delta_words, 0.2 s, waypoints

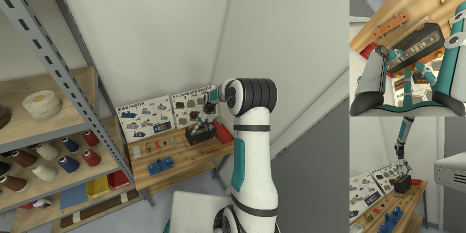R 204 760 591, 0 100 0, -38 0 93, 42, tips 0 -30 146, 113 -37 129, 16 23 147, -17 23 147, -113 -37 129. Base. Camera 953, 0 75 67, 100 0 0

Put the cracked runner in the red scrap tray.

R down 4 away 1 tipaway 0 close 1t500500500i499500500m500499500r501499500l500500501 B500500500
